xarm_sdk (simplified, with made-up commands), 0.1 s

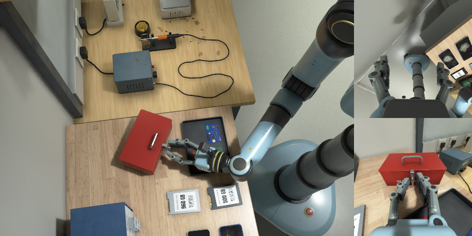R 379 -469 48, 28 -92 -26, -96 -29 1, 18. L 596 94 205, 0 0 -100, 0 -100 0, 104. Camera 609 -258 1061, -30 -24 -93, -61 79 -1
right.set_servo_cartesian([379.4, -468.7, 47.5, 177.4, -74.7, -70.4])
right.set_gripper_position(147)
left.set_servo_cartesian([595.8, 94.4, 204.6, -180.0, 0.0, 0.0])
left.set_gripper_position(850)

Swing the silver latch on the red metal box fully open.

right.set_servo_cartesian([379.8, -468.8, 47.7, 177.4, -74.7, -70.3])
right.set_gripper_position(0)
left.set_servo_cartesian([595.9, 94.2, 204.6, -180.0, 0.0, 0.0])
